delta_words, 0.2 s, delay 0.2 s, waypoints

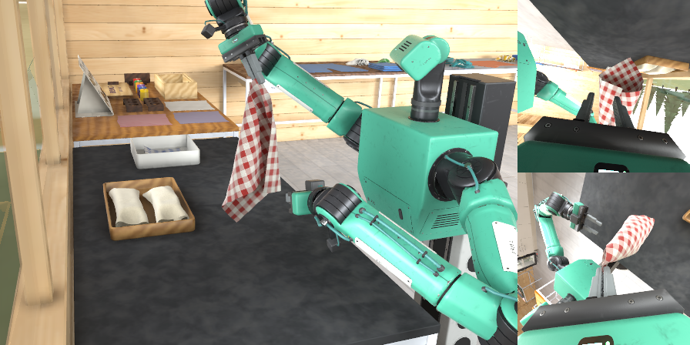R 4 212 1288, 43 87 -25, -74 50 45, 2. L 105 459 1143, -30 28 91, -95 0 -32, 36. Base. Camera 649, 1 33 94, 100 -2 0

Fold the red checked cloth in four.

R near 1 tipaway 0 close 2 L up 1 B500500500
